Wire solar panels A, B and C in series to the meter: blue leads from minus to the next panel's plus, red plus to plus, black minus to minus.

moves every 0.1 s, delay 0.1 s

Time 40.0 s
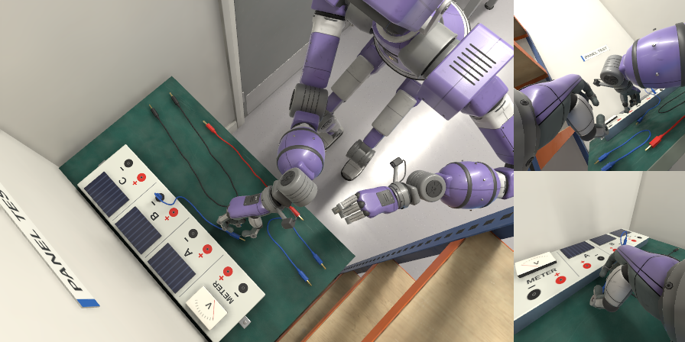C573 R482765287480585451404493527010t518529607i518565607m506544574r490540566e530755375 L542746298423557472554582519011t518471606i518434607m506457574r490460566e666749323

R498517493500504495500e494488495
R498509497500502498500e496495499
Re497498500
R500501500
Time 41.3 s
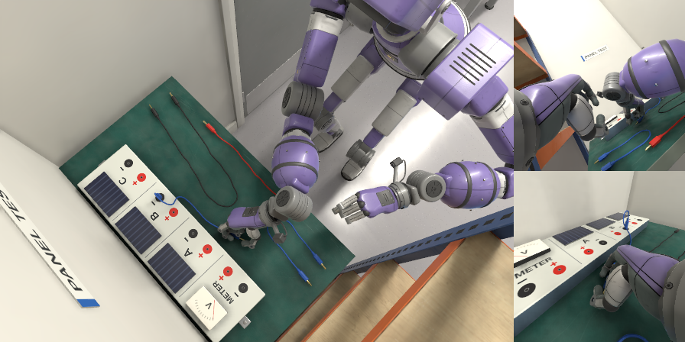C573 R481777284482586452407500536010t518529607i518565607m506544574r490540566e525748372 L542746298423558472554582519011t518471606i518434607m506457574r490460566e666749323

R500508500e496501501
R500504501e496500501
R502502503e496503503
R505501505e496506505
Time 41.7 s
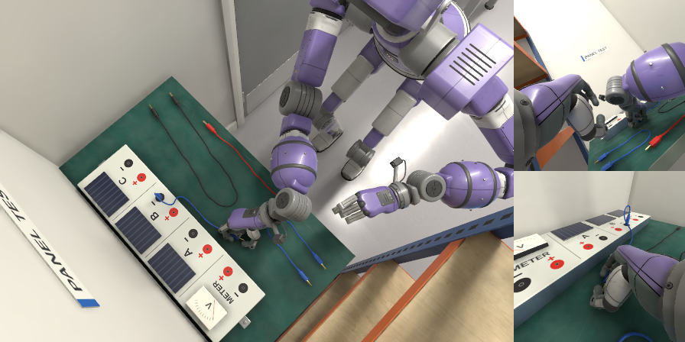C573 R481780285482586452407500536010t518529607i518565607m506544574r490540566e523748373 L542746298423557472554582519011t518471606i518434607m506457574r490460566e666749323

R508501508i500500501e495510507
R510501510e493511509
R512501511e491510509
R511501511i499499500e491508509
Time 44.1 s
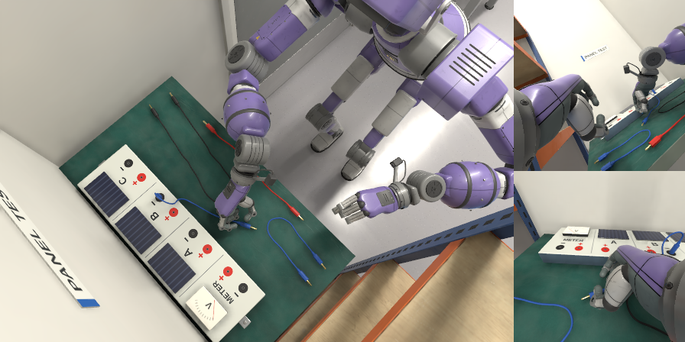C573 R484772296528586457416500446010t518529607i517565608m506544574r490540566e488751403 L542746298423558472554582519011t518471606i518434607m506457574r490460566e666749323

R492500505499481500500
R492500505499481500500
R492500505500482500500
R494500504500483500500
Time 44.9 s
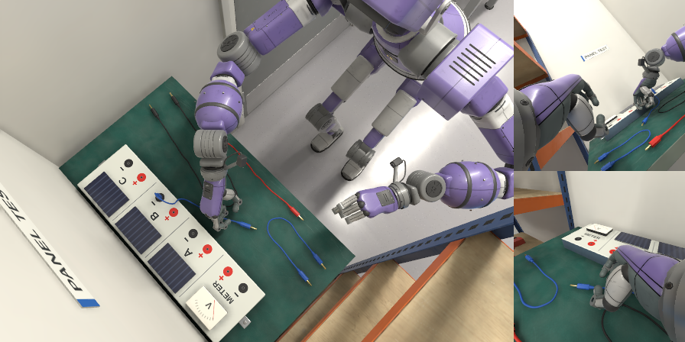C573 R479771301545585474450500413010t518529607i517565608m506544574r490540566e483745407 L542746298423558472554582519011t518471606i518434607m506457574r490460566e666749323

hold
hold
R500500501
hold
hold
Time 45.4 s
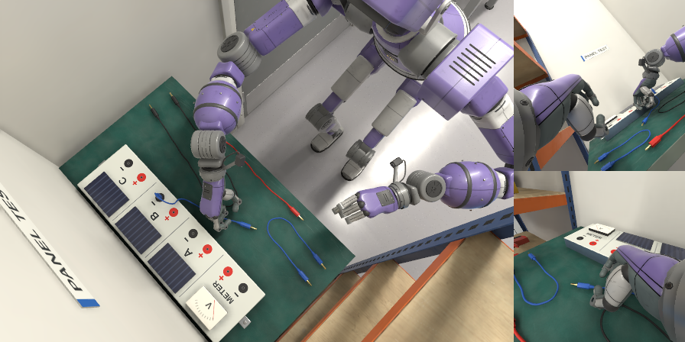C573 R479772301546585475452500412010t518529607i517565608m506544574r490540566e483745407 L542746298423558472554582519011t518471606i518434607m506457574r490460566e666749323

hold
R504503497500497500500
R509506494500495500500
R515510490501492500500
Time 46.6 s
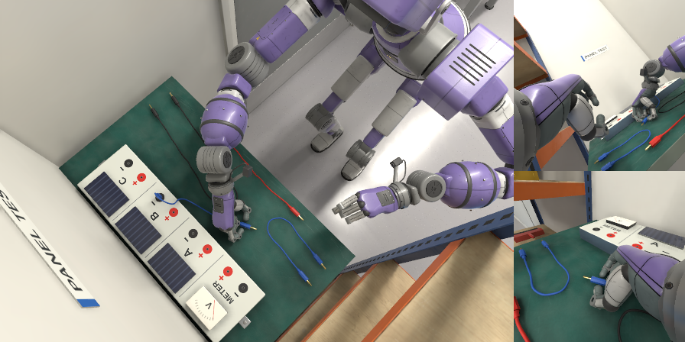C573 R486781296548586482466500406010t518529607i517565608m506544574r490540566e488747400 L542746298423558472554582519011t518471606i518434607m506457574r490460566e666749323

Rt500503500i501497500
Rt500505500i501495500
hold
Ri500495500
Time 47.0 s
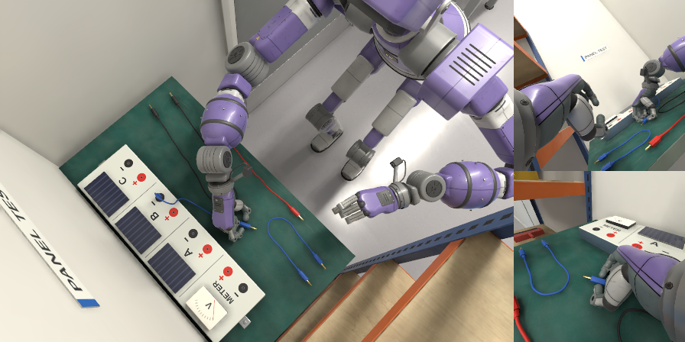C573 R486781297548586483465500406006t518532607i518562608m506544574r490540566e488747400 L542746298423558472554582519011t518471606i518434607m506457574r490460566e666749323

Ri500495500
Rt499502500i500495500
Rt499500500i500499500
Rt500502498i501497498m500500499r500500499
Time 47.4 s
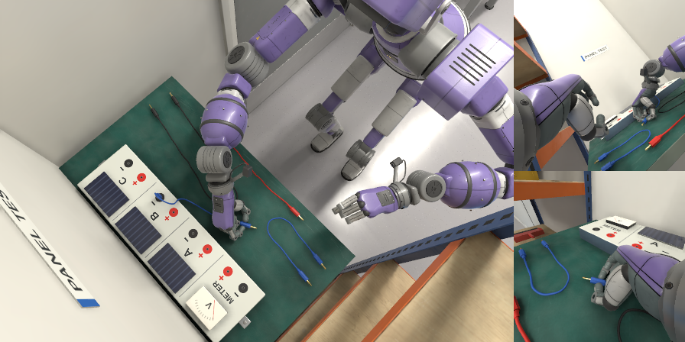C573 R486781296548586483465500406002t518534607i518558608m506544574r490540566e488747400 L542746298423558472554582519011t518471606i518434607m506457574r490460566e666749323

R500501500t500505497i501494497m500500497r500500497
Rt501508496i502491496
Rt500505498i501494498m500500497r500500497
Rt500503499i500497499m500500497r500500497
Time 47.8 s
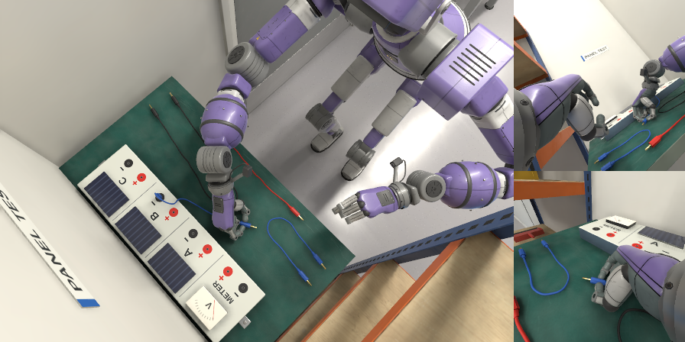C573 R486781297548586483465500406001t518534606i519556607m506544571r490540563e488747400 L542746298423558472554582519011t518471606i518434607m506457574r490460566e666749323

Ri500497499m500500497
Rm500500497r500500497
Rm500500497r500501498
hold
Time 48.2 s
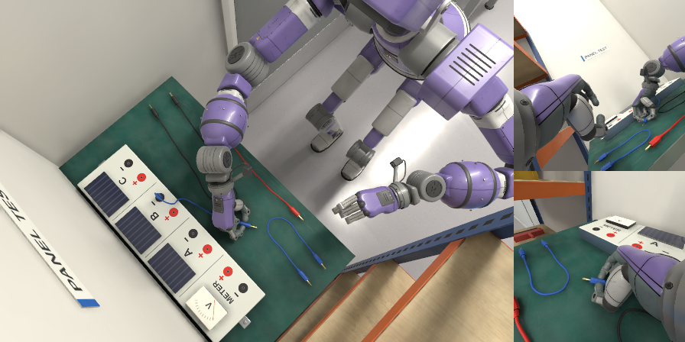C573 R486781297548586483465500406001t518534606i519557608m506544568r490540560e488747400 L542746298423558472554582519011t518471606i518434607m506457574r490460566e666749323

hold
Ri500496498m500501499r500501499
hold
hold
R500499500t500507497i501493497
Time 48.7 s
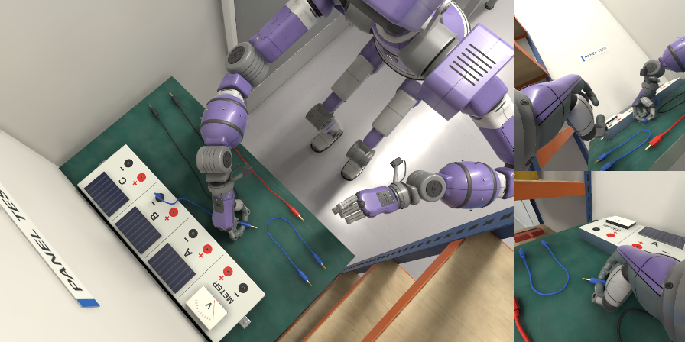C573 R486781297548586483465500406001t518534606i519556608m506545565r490542558e488747400 L542746298423558472554582519011t518471606i518434607m506457574r490460566e666749323

R500497500t501511495i502490495
R500494500t501512494i502488493m500500499r500501499
R500491500t501512494m500500498r500501498
R500486500i501488493e495492500
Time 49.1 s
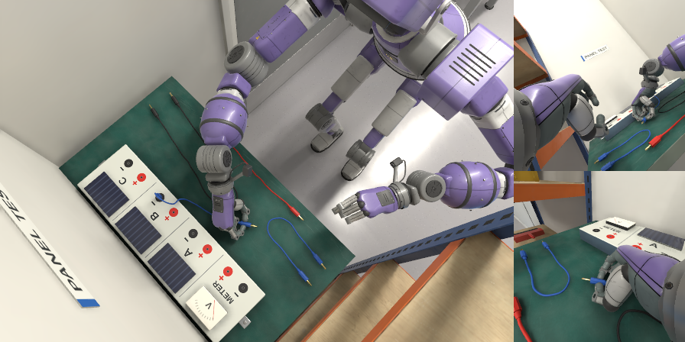C573 R486779297548586483466500406001t517534606i523556608m506545565r490542558e488747400 L542746298423558472554582519011t518471606i518434607m506457574r490460566e666749323

R500482500t503513493e495490500
R500480500m500500499e496490499
R500480500e496491499
R499484500
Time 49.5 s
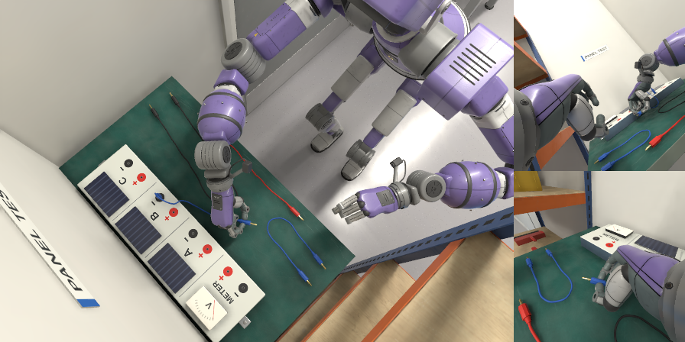C573 R486771297548586483465500406000t517535606i519555608m506545563r490543556e486743400 L542746298423557472554582519011t518471606i518434607m506457574r490460566e666749323

R499488500
R500492500
R500495500
hold
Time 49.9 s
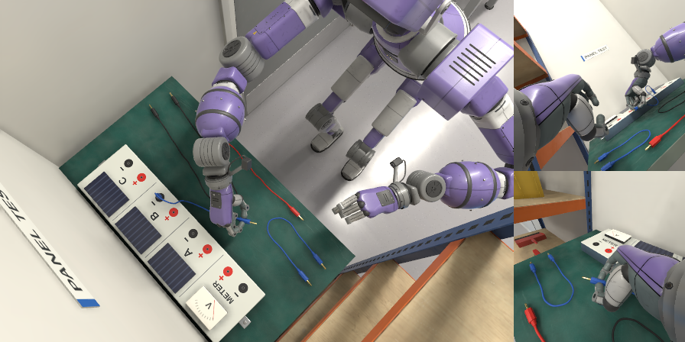C573 R486766297548586483465500406000t517535606i519555608m506545563r490543556e485741400 L542746298423558472554582519011t518471606i518434607m506457574r490460566e666749323

R500499500
hold
hold
R499499501499499503500
R498497502498497506500
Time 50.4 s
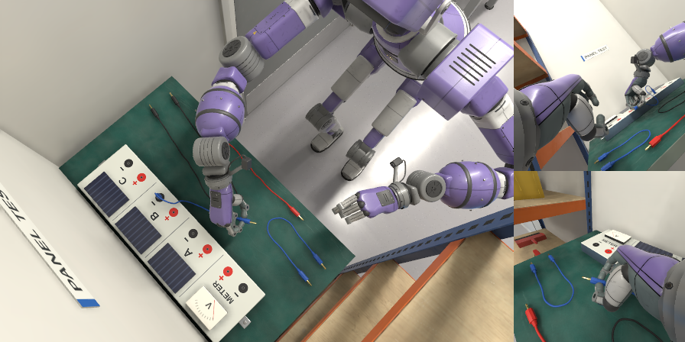C573 R486766297548586483466500406000t517535606i519555608m506545563r490543556e485740400 L542746298423558472554582519011t518471606i518434607m506457574r490460566e666749323

R496496503498495510500
R495494504497495513500
R494493505496494515500
R494494505497493516500
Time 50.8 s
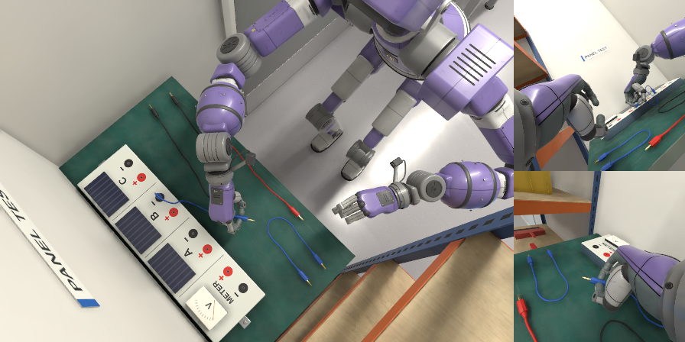C573 R484764298534592482473491404000t517535606i519555608m506545563r490543556e484740402 L542746298423558472554582519011t518471606i518434607m506457574r490460566e666749323

R495494505497493516500
R494494505496493516500
R494494506496493516500
R494494506497493516500
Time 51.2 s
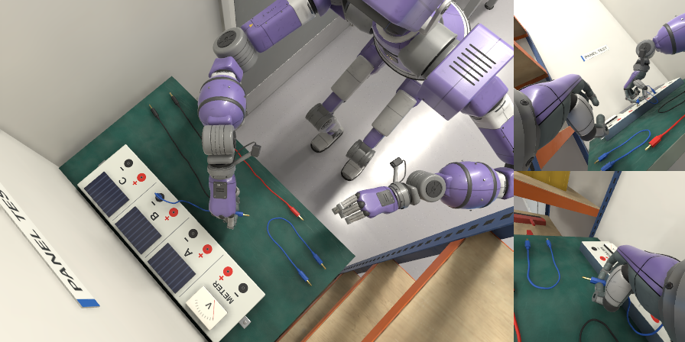C573 R480762300513597479487481403000t517535606i519555608m506545563r490543556e481739405 L542746298423558472554582519011t518471606i518434607m506457574r490460566e666749323

R494494506497493516500
R494494505496493516500
R494494505496493516500
R494495505497493516500
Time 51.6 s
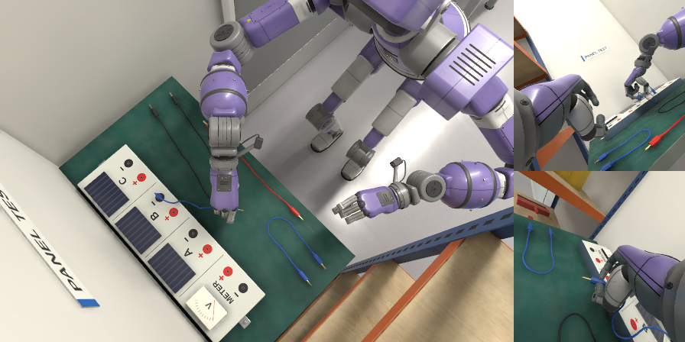C573 R477759303491596474503475403000t517535606i519555608m506545563r490543556e479738409 L542746298423558472554582519011t518471606i518434607m506457574r490460566e666749323

R493495504497493516500e494495510
R492496503496493516500
R492496502496493516500
R492497502497493516500
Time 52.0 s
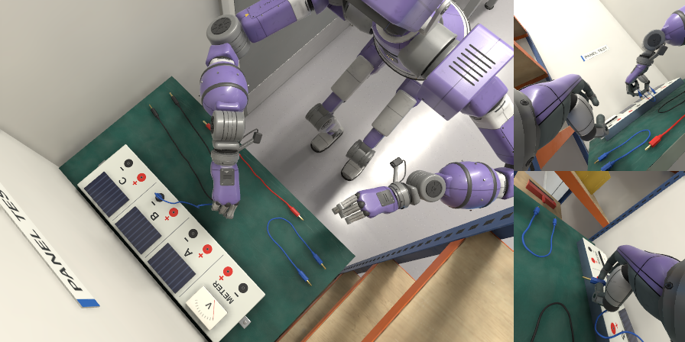C573 R473757304471590467519472406000t517535606i519555608m506545563r490543556e477736414 L542746298423558472554582519011t518471606i518434607m506457574r490460566e666749323

R492496502497493516500
R492496502496493516500
R491497502496493516500
R491497501497493516500
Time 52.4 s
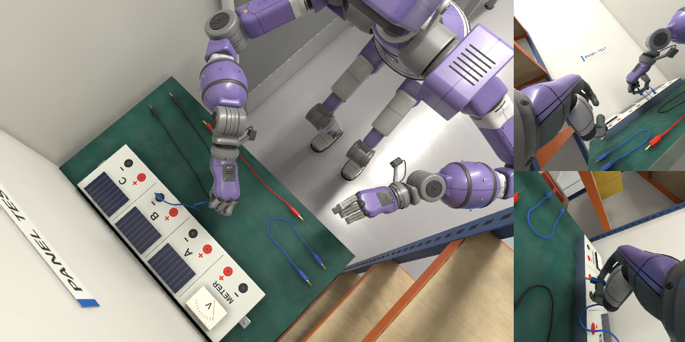C573 R469755305453578459536475410000t517535606i519555608m506545563r490543556e475736417 L542746298423558472554582519011t518471606i518434607m506457574r490460566e666749323

R491497501497493516500
R491497502496493516500
R491498502496493515500
R491497502496493515500
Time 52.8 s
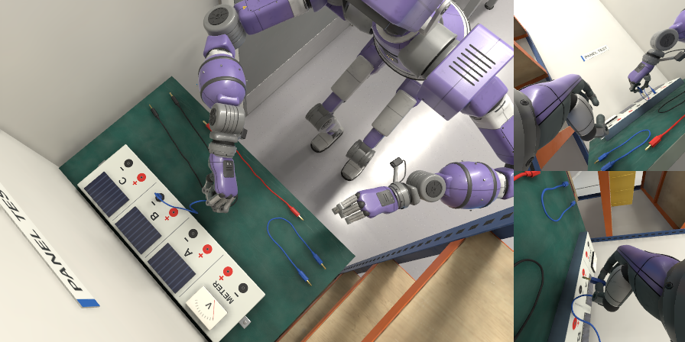C573 R464753305441563450551481416000t517535606i519555608m506545563r490543556e474736421 L542746298423558472554582519011t518471606i518434607m506457574r490460566e666749323

R491497502496493516500
R491497502497494515500
R493498501497495512500
R494499501498496510500
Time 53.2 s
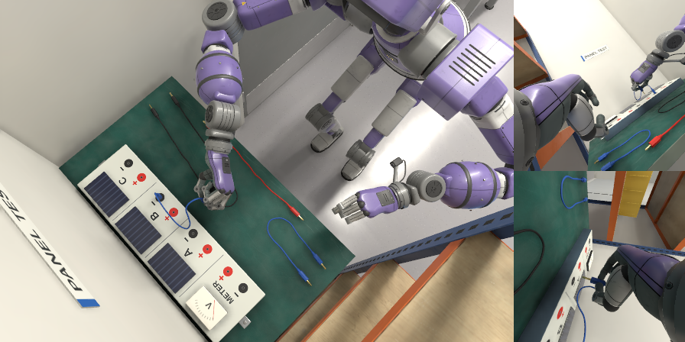C573 R460750305434546441562490422000t517535606i519555608m506545563r490543556e473736425 L542746298423558472554582519011t518471606i518434607m506457574r490460566e666749323

R496499501499497506500
R498499500499499503500
R499500500
hold
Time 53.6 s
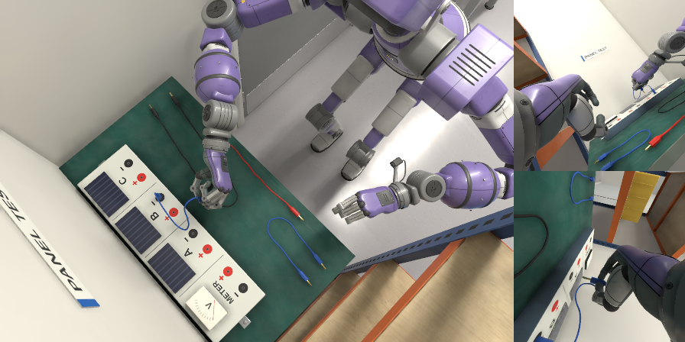C573 R458750305432539438566494425000t517535606i519555608m506545563r490543556e473735427 L542746298423558472554582519011t518471606i518434607m506457574r490460566e666749323

hold
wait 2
Re505514498
Re510526496
Rt503514492e513529495
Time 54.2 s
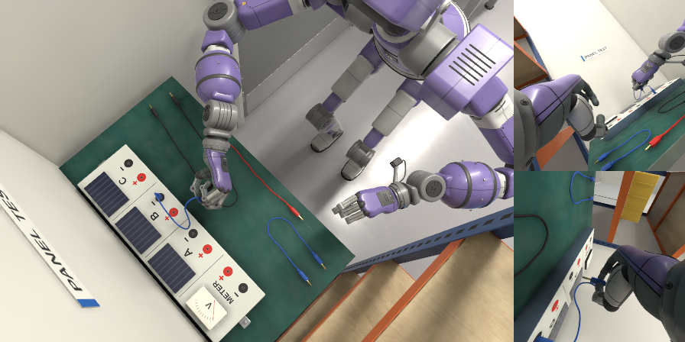C573 R458750306432539438565493425000t517535606i519555608m506545563r490543556e474738427 L542746298423558472554582519011t518471606i518434607m506457574r490460566e666749323

R500500500t503513493i502489494e515529493
Re516529491
Rt502513493e519530489
R500499500500500501500e521528487
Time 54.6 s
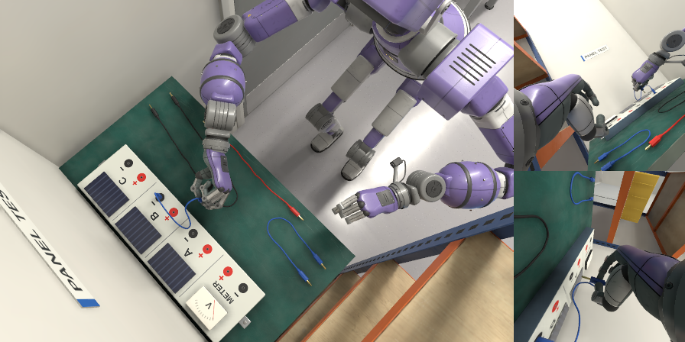C573 R458750306433540438566493425001t519535606i521556609m506545563r490543556e480750424 L542746298423558472554582519011t518471606i518434607m506457574r490460566e666749323

Re523526485
Re526525482
Re528523480
Re530521478
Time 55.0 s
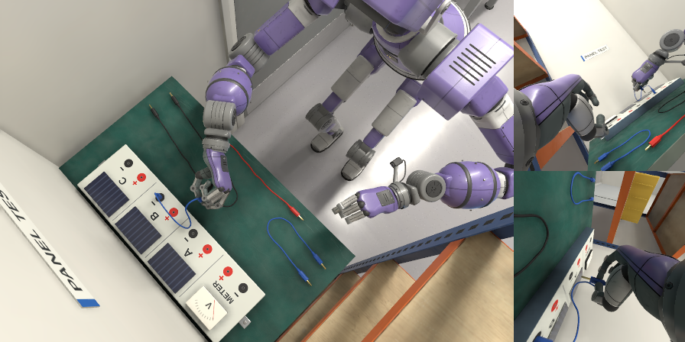C573 R458750306433539437566494425000t518535606i521556609m506545563r490543556e490762417 L542746298423558472554582519011t518471606i518434607m506457574r490460566e666749323

R500501500i500489493e522513484
Rt502514492i500487492e510505493
Ri501488492r500501499
Rt502513493i503489493
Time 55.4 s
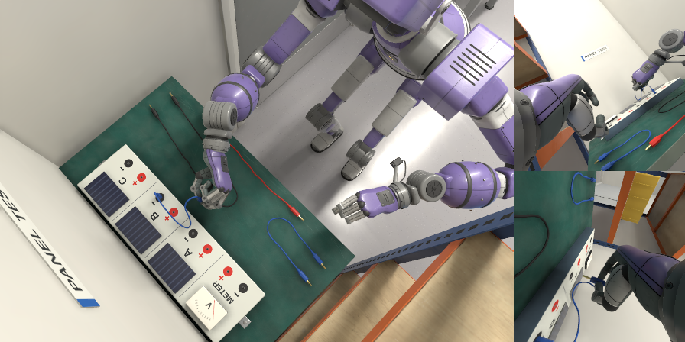C573 R458750306432539438566494425000t519535606i519555608m506545563r490543556e498767411 L542746298423558472554582519011t518471606i518434607m506457574r490460566e666749323

hold
R499499501
R491499505
R482498511
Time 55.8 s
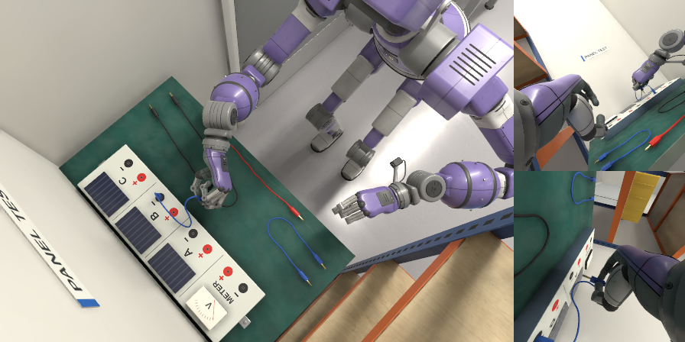C573 R458750306432539438566494425000t519535606i519556608m506545563r490544555e498767411 L542746298423558472554582519011t518471606i518434607m506457574r490460566e666749323

R472498518
R464497524
R458497527e484490516
R455497529e484489515
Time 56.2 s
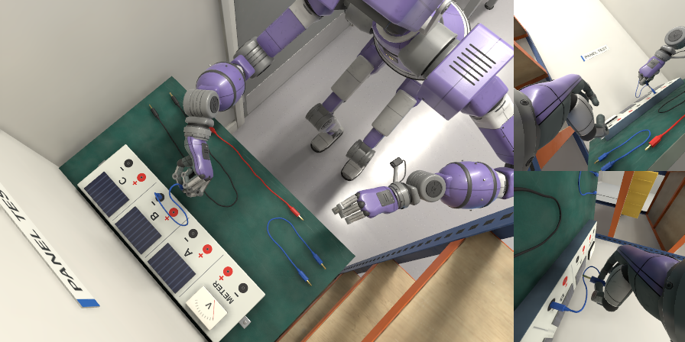C573 R445749315432539438566494425000t519535606i519556608m506545563r490544555e493765416 L542746298423557472554582519011t518471606i518434607m506457574r490460566e666749323

R454497530e484487515
R455498528e485486511
R455503518
R459510505
